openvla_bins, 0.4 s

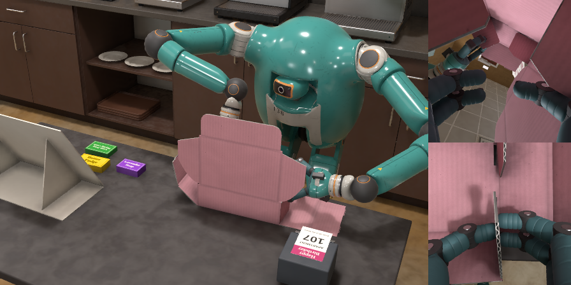R 9 65 1650, -24 96 12, -94 -27 23, 0, tips 0 -10 129, 12 5 130, -12 5 130. L 188 102 1511, -88 -9 47, -36 76 -54, 28, tips 0 23 129, 12 -22 131, -12 -22 131. Base. Camera 910, 1 -88 -48

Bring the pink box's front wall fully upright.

122 143 119 191 141 111 0 128 128 128 128 128 128 128 128 128 128 128 128 128 128 128 60 128 128 128 128 128 128 128 128 128 128 128 128
